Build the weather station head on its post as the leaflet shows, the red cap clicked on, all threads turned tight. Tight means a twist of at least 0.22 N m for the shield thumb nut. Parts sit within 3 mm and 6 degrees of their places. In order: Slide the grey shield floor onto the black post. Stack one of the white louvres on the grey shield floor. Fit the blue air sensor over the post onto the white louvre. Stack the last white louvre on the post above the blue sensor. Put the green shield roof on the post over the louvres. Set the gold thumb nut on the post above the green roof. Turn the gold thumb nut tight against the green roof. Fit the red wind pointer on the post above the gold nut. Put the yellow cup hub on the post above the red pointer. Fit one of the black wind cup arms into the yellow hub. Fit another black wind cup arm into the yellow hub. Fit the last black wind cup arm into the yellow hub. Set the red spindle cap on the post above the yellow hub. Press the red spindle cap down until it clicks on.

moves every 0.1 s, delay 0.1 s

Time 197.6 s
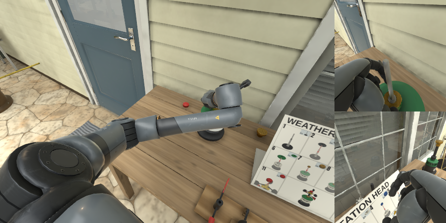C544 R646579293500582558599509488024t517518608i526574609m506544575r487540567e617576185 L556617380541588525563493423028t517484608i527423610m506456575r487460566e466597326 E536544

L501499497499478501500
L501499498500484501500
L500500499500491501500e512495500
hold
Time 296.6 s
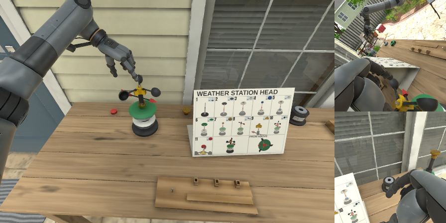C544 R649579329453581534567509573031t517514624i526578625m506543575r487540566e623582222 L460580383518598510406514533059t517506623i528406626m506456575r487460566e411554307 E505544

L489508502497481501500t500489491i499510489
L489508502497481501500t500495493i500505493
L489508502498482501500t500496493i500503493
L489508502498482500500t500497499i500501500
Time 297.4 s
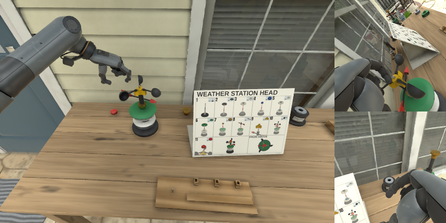C544 R649580329453581534567509573031t517514624i526578625m506543575r487540566e623582222 L451587385510599509403512477035t517489613i527419614m506456575r487460566e396558295 E505544

L488509502497482500500
L488509503497482499500
L488510503498482499500
L488511503498482499500
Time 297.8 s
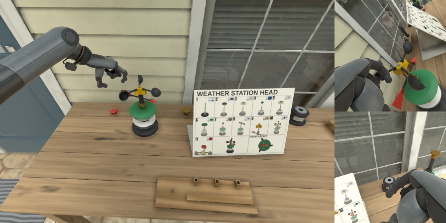C544 R649579329453581534567509573031t517514624i526578625m506543575r487540566e623582222 L445591386508599507414511451035t517489612i527418614m506456575r487460566e391557290 E505544

L488511503497481499500
L487511504497481499500
L487512504498482498500
L487512505498482498500
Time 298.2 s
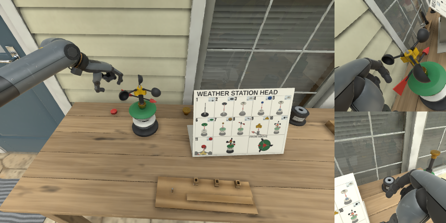C544 R649579329453581534567509573031t517514624i526578625m506543575r487540566e623582222 L440596388508600505431509428035t517489612i527418614m506456575r487460566e388557286 E505544

L486513505497482498500
L486515506497482498500
L487516506498482497500
L487517507498482497500
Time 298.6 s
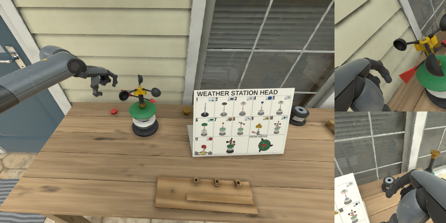C544 R649579329453581534567509573031t517514624i526578625m506543575r487540566e623582222 L434601390510599504453508412035t517489612i527418614m506456575r487460566e386557284 E505544

L487519508497482496500e501504501
L488521509497482495500
L488522511498482495500
L488524511498482495500
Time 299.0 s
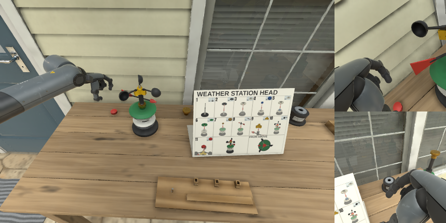C544 R649580329453581534567509573031t517514624i526578625m506543575r487540566e623582222 L429609393514599503476506403035t517489612i527418614m506456575r487460566e386560283 E505544

L490526512498482494500
L491527513498483493500
L492528514499483492500
L493528515499484492500
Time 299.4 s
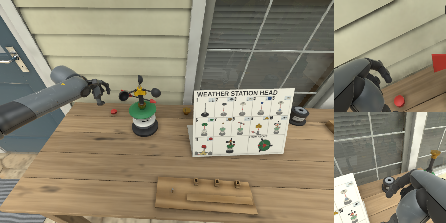C544 R649580329453581534567509573031t517514624i526578625m506543575r487540566e623582222 L425621399524597504506503400035t517489612i527418614m506456575r487460566e389567286 E505544

L494528515500484491500
L493526515500484490500
L491526514501485489500
L489525512502486488500
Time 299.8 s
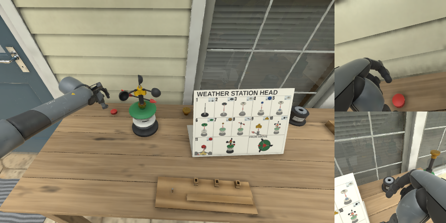C544 R649580329453581534567509573031t517514624i526578625m506543575r487540566e623582221 L422633406536593510530498405035t517489612i527418614m506456575r487460566e395575289 E505544

L487526510502486488500
L487526507503485490500
L490528503503485492500
L495525501502488494500
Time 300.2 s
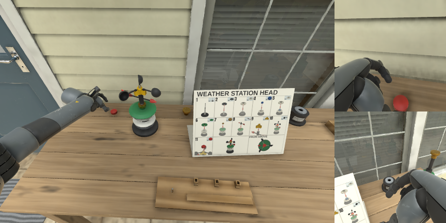C544 R649580329453581534567509573031t517514624i526578625m506543575r487540566e623582221 L418642410547586519547494412035t517489612i527418614m506456575r487460566e400583290 E505544

L498520501501493497500
L500512500501497499500
hold
L500500500
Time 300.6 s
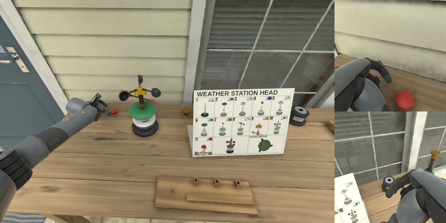C544 R649580329453581534567509573031t517514624i526578625m506543575r487540566e623582221 L416653411550582529559492420035t517489612i527418614m506456575r487460566e404589290 E505544

hold
L501501501t500498497i500503497
L508507506t500498500i500503500
L515514511t500498497i500502497
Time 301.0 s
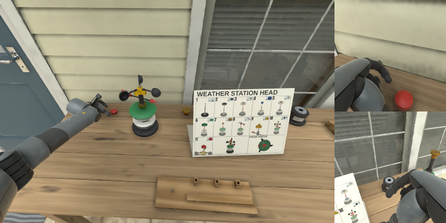C544 R649580329453581534567509573031t517514624i526578625m506543575r487540566e623582222 L416653412550582529559492420033t517488611i527420612m506456575r487460566e405589290 E505544

L515517509t500498500i500501500
L509516505499500501500t500496499i500504499m500500498r500500498
L503509502t500500499i500500499m500500501r500500501
Lm500500501r500500501
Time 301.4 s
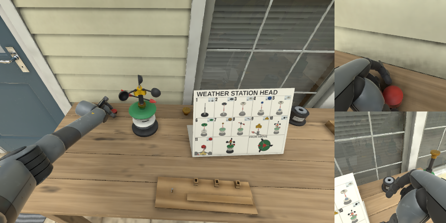C544 R648580329453581534567509573031t517514624i526578625m506543575r487540566e623582221 L422660415549582528559492420029t517485610i527423612m506456574r487460566e413591295 E505544

Lm500500501
L500501500
hold
Lt500497499i500502499
Lt500495499i500504499
Li500504499
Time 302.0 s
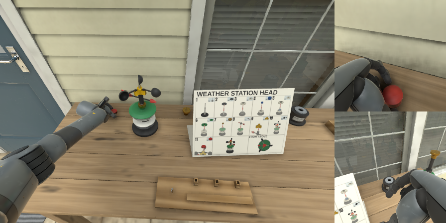C544 R649580329453581534567509573031t517514624i526578625m506543575r487540566e623582222 L421660415549583528559492420029t517485609i527422610m506456575r487460567e414591296 E505544

Lt500495499i500503499
Li499505499
Lt500497500i499505500
Lt500498500i499505500
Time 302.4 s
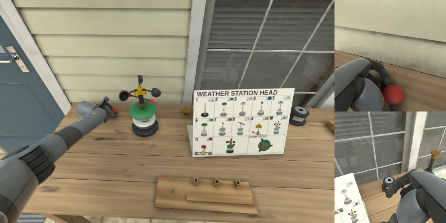C544 R649580329453581534567509573031t517514624i526578625m506543575r487540566e623582222 L421660415549583528559492420022t517480608i526426609m506456575r487460567e414591296 E505544

Lt500502500i500501500
Lt500499499i500502499m500500499r500500499
Lt501495499i500505498m500500497r500500497
Lt501493498i500506497
Lm500500497r500500497
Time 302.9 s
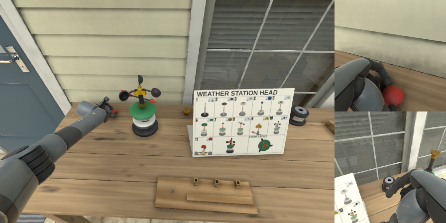C544 R649580329453581534567509573031t517514624i526578625m506543575r487540566e623582222 L421660415549583528559492420021t517480607i526430609m506456574r487460567e414591296 E505544

Lt500492498i499507498m500500497r500500497
Lm500500497r500500497
Lt501495499i500505499m500500497r500500497
L500500500m500500497r500500497
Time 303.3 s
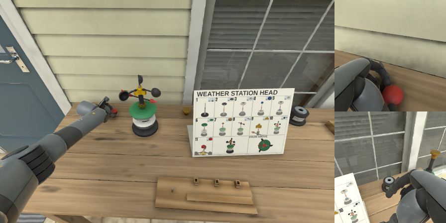C544 R649580329453581534567509573031t517514624i526578625m506543575r487540566e623582222 L421660415549583528559492420018t517478607i526431608m506456570r487459563e414591296 E505544

L500497500m500500497
L500494500t501498500i500504499m500500497r500499497e492496498
L500490500
L499486500m500499499r500499499
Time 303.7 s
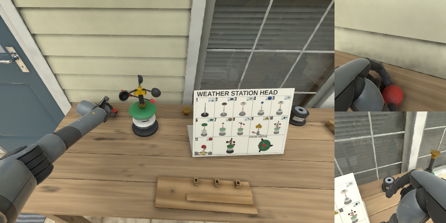C544 R649580329453581534567509573031t517514624i526578625m506543575r487540566e623582221 L422659415549582528559492420018t517477607i526430609m506456566r487459559e413590295 E505544

L501478499500502499500
L502469498500504500500
L504459497500506500500
L507452495500509500500
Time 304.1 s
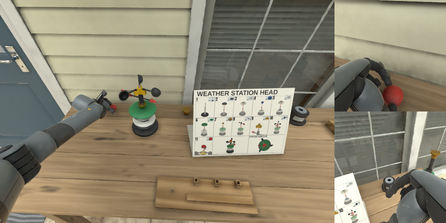C544 R649579329453581534567509573031t517514624i526578625m506543575r487540566e623582222 L422650414550582527557492418019t517478608i526430609m506455565r487458558e407587293 E505544

L510449493500511500500
L512448492500511500500t501496499r500499500e480473495
L513448491500512500500i500506498m500500499r500499499
L515448490499513500500t501495498
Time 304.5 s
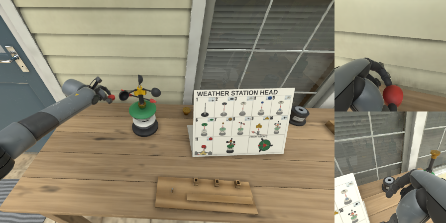C544 R649579329453581534567509573031t517514624i526578625m506543575r487540566e623582222 L425631412553582521547493412019t517478608i526430609m506455565r487458558e397577290 E505544

L517449488499514499500t501494498i500507497m500500498
L520450487500516499500t501493498i500508497
L525454486500517500500
L530458485500518500500t501492498r500500499
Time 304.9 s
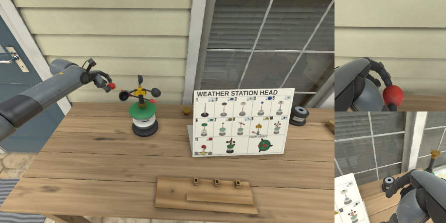C544 R649580329453581534567509573031t517514624i526578625m506543575r487540566e623582222 L433607406556582509526493404018t517478607i526431609m506455564r486457557e392568289 E505544

L535464483499518500500
L539468482499517500500
L542472481500514500500e503490506
L541477481500512500500
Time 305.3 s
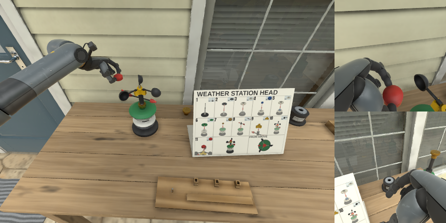C544 R649580329453581534567509573031t517514624i526578625m506543575r487540566e623582222 L448590398556583494500493400018t516477608i526431609m506455563r486457556e393563291 E505544

L536483484500510500500t502493498
L531490487500509499500
L526502490499509499500
L521512492499508500500t502496499i500505499
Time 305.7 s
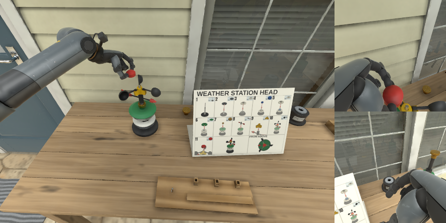C544 R648579329453581534567509573031t517514624i526578625m506543575r487540566e623582222 L464583391554583486484493401018t516477608i526431609m506455563r486457556e395561294 E505544

L512518496500505500500t501497499i499504499m500500501r500500501
L505519498
L500512499m500500502r500500502
L499505499
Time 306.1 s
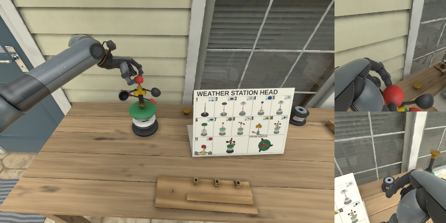C544 R648579329453581534567509573031t517514624i526578625m506543575r487540566e623582222 L470589389553583481476493403018t517477608i526430609m506455564r486457557e397564295 E505544

hold
hold
hold
L500502501499500500500
L499504501
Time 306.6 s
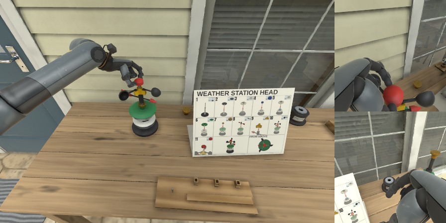C544 R649579329453581534567509573031t517514624i526578625m506543575r487540566e623582222 L470590388553583481477493403018t517477608i526430609m506455565r486457558e397565295 E505544

L499504500499501500500
L500503500
hold
L500501500
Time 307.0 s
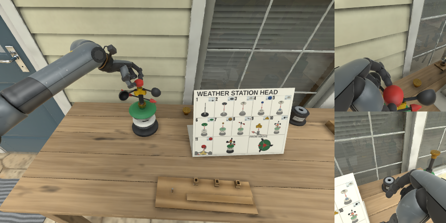C544 R649579329453581534567509573031t517514624i526578625m506543575r487540566e623582222 L470592389553582479476491403018t517477608i526430609m506455565r486457558e397565295 E505544

hold
hold
L499502500500499499500
L499504499
L500504499
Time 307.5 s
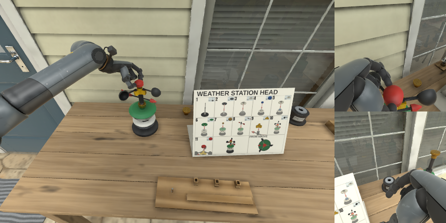C544 R649579329453581534567509573031t517514624i526578625m506543575r487540566e623582222 L470593389553582480476491403018t517477608i526430609m506455565r486457558e397565295 E505544

L500504500
hold
hold
hold
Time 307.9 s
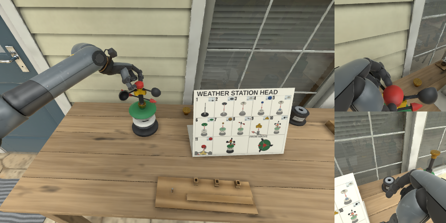C544 R649579329453581534567509573031t517514624i526578625m506543575r487540566e623582222 L470594389554582480476492403018t517477608i526430609m506455565r486457558e397566295 E505544

L500502499
L500504499
hold
L500501500
hold
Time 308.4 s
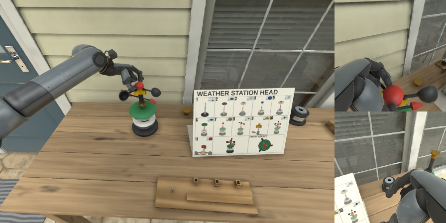C544 R649579329453581534567509573031t517514624i526578625m506543575r487540566e623582222 L470595388554582480477492403018t517477608i526430609m506455565r486457558e397567294 E505544

hold
Lt501499499i500502499
Lt500500501i500501500
Lt500501500i500499500
Lt500502500i500499500
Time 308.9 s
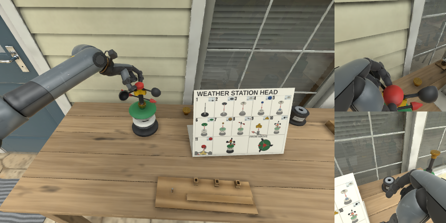C544 R649579329453581534567509573031t517514624i526578625m506543575r487540566e623582222 L470595389554582480476492403019t517478608i526430609m506455565r486457558e397567294 E505544

Lt500503500i500498500
Lt500503500i500497500
Lt500507501i501493500m500501504r500501503
Lt500505500m500500506r500501505
Lm500501507r500501505
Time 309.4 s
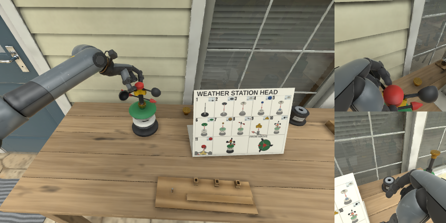C544 R649579329453581534567509573031t517514624i526578625m506543575r487540566e623582222 L470595389554582480476491403024t517481608i526427609m506455565r487457558e397567294 E505544

Lm500500505r500501505
Lm500500504r500501504
hold
Li500501500
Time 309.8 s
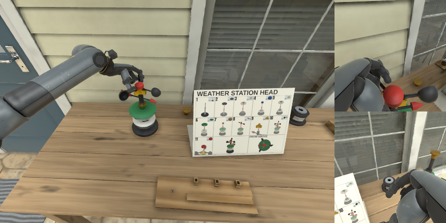C544 R649579329453581534567509573031t517514624i526578625m506543575r487540566e623582222 L470595389554582480476492403030t517485608i527421609m506456573r487459565e397567294 E505544

L500499500
L500493500
L500483500
L500477500
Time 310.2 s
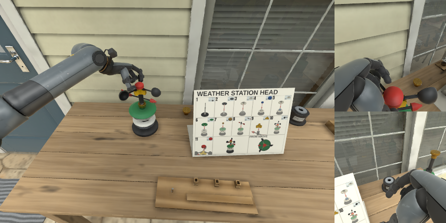C544 R649579329453581534567509573031t517514624i526578625m506543575r487540566e623582222 L470593389554582480477492403030t517485608i527422609m506456575r487460566e397566294 E505544

L500477500e500488503
L500483500
L500492500
hold
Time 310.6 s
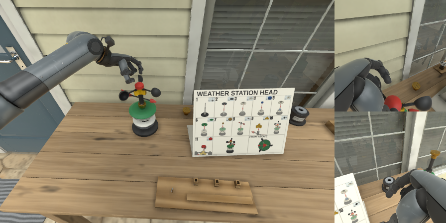C544 R649579329453581534567509573031t517514624i526578625m506543575r487540566e623582222 L470585389554582480476492403030t517485608i527422609m506456575r487460566e397562296 E505544

hold
hold
Lt504498501i500497501m500500501
Lt527483504i502482506m500501515r500501507
Lt547461497i504459503m500471545r500491533
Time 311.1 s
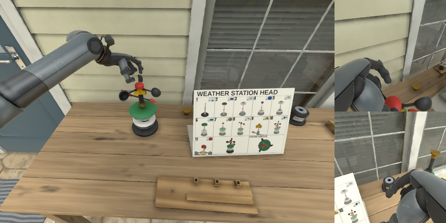C544 R649579329453581534567509573031t517514624i526578625m506543575r487540566e623582222 L470585389554582480476492403030t519485609i527421610m506456575r487460567e397562296 E505544

Lt548440482i505448492m500419543r497450552
Lt523432466i504458485m500398515r492407531
Lt497445467i502479488m500421487r491405498
Li501490492
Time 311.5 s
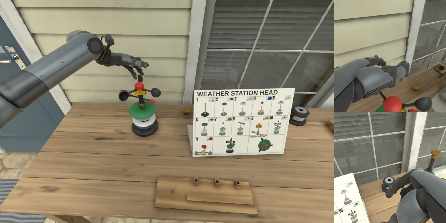C544 R649579329453581534567509573031t517514624i526578625m506543575r487540566e623582222 L470585389554582480476492403035t574419588i532366604m506371620r482395620e397562296 E505544

Lt490489494i500499500m500493493r498478483
Lt495505505i498521517m500520511r500503503
Lt493520512i494554528m500567515r504543521
Lt483534512i492577522m500595484r508588506
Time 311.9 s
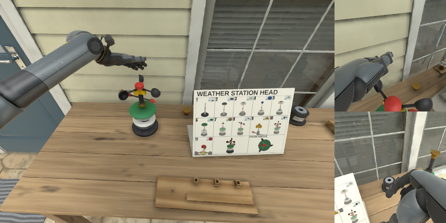C544 R649579329453581534567509573031t517514624i526578625m506543575r487540566e623582222 L470585389554582480476492403018t561402579i532372611m506365615r479361602e397562296 E505544

Lt471543504i493572506m500579457r508591468
Lt471537496i496544497m500539455r504559451
Lt480524495m500509476
Lt489511494m500501492
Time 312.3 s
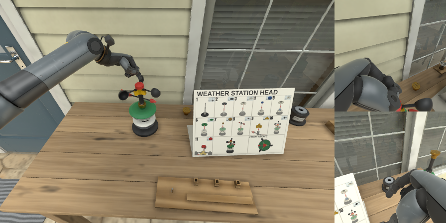C544 R649579329453581534567509573031t517514624i526578625m506543575r487540566e623582222 L470585389554582480476492403000t535447588i523454623m506456580r487459577e397562296 E505544

Lt492505495i500496501r500501494
L500500499503500502500t492504496i501493502r500500495
L500499499508501506500
L500499498512501508500t493504495i501492504
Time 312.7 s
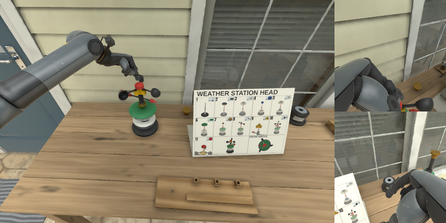C544 R649579329453581534567509573031t517514624i526578625m506543575r487540566e623582221 L470585388552584482476494403000t535452587i523465618m506456575r487460567e397562295 E505544

L501498498514501509500i501490505
L501498498514501509500i501490505
L501499498513502509500t493505496i501489505
L500500498513502509500t493505495
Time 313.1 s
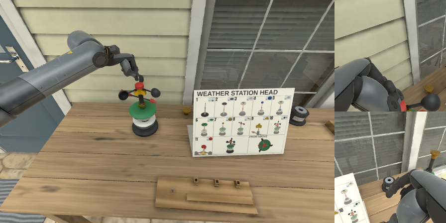C544 R649579329453581534567509573031t517514624i526578625m506543575r487540566e623582222 L470585389540592500475511404000t535453586i522466617m506456575r487460567e394561292 E505544

L501500498514501509500t494505496
L501501498514501509500t494505495
L501501498513501509500t497501497i500495502
L501502498512501508500t498500498i500498501
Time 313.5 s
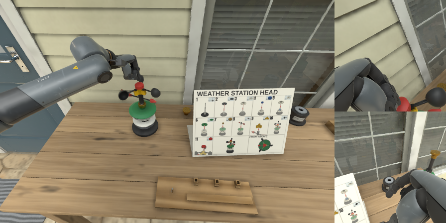C544 R649579329453581534567509573031t517514624i526578625m506543575r487540566e623582222 L469585388527595518470526408000t529459582i523455623m506456575r487460566e391562290 E505544

L500505499510501506500t498499499
L500505499506501504500t498499499i500501500
Lt497498499i500501500
Li500499500
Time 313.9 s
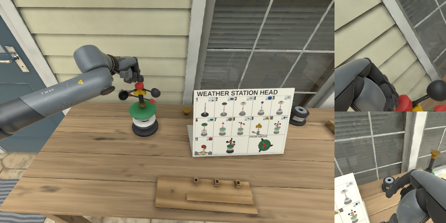C544 R649579329453581534567509573031t517514624i526578625m506543575r487540566e623582222 L469586388519594529467534412000t527458581i523453624m506456575r487460566e390564288 E505544

hold
hold
L500501500i500498501
L500504500t500499499
L500505500i500499500
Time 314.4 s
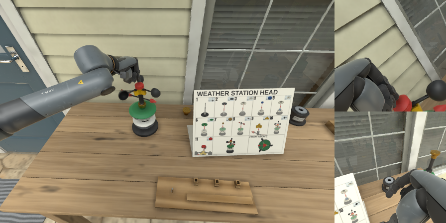C544 R649579329453581534567509573031t517514624i526578625m506543575r487540566e623582222 L469586388519594529467534412000t524457581i523453624m506456575r487460566e390564288 E505544

L500505500500500501500
L500505500
L500505500i500499500
L499505500500500500500i500498501
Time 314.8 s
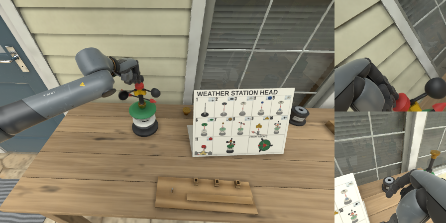C544 R649579329453581534567509573031t517514624i526578625m506543575r487540566e623582222 L470588388519594530466534412000t524457581i523453624m506456575r487460566e390565288 E505544

L499505500i500499500
Li500499500
hold
Li500499501
L499507500
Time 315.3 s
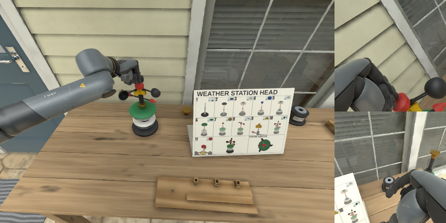C544 R649579329453581534567509573031t517514624i526578625m506543575r487540566e623582222 L469588389519593530466535413000t524457581i523453624m506456575r487460566e390565288 E505544

L499509500
L499511500t499499500i500501500
L500512501i500502499
L500514501
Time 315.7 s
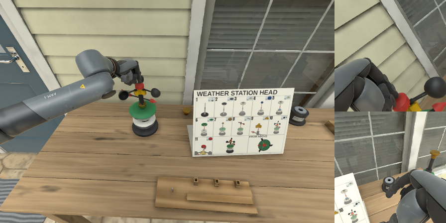C544 R649579330453581534567509573031t517514624i526578625m506543575r487540566e623582222 L469588389519593531466536413000t524456581i524450625m506456575r487460566e390566288 E505544

L500516501i500502499
L500518501i500503499
L500520501i500504499
hold
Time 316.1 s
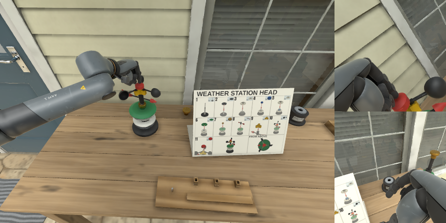C544 R649579330453581534567509573031t517514624i526578625m506543575r487540566e623582223 L469588389519593532466537413000t523456581i524450625m506456575r487460566e390567288 E505544

hold
Li499506498
hold
Li499506498
L500521502i499507498
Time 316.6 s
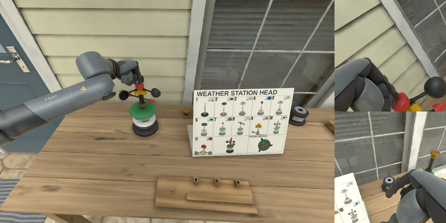C544 R649579330453581534567509573031t517514624i526578625m506543575r487540566e623582223 L469588389520593532467537414000t523456581i524451624m506456575r487460566e390567288 E505544

L500523502
L499523502
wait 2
L499512502494499500500e501497502
L499503502492499499500e501488505
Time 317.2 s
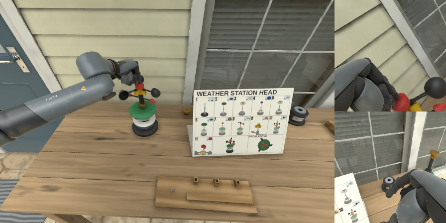C544 R649579330453581534567509573031t517514624i526578625m506543575r487540566e623582223 L469588390520592533466538414000t523456581i524452624m506456575r487460566e390567288 E505544

L500499503488499496500
L500496502485498493500
L500495500485498492500i500504498
L499495500485498492500i500502499
